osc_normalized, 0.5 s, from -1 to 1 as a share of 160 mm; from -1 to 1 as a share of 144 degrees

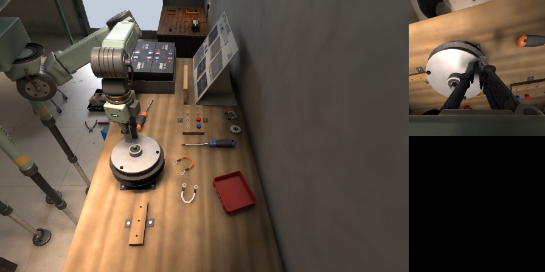R 542 -265 118, 0 0 -100, 34 94 0, 8. Camera 649 -766 636, 18 66 -73, 98 -19 7

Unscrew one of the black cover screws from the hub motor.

[-0.010, 0.042, 0.000, 0.000, 0.000, 0.444, 0.91]
